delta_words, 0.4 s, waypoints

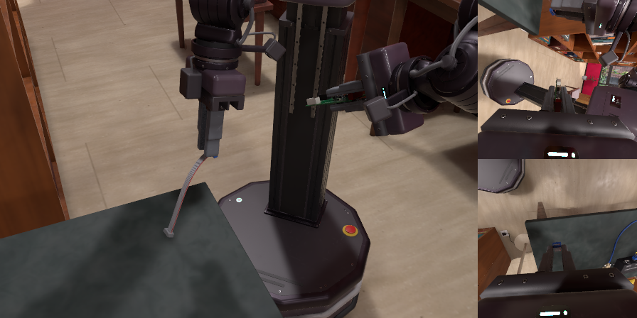R -43 443 582, -10 97 -24, 42 -18 -89, 16. L 149 386 620, -53 54 65, -28 -84 47, 11. Camera 584, 0 63 78, 100 -1 0

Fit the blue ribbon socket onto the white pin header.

R right 102 up 58 away 74 tipnear 20 ccw 7 tipright 2 close 16 L right 0 close 11
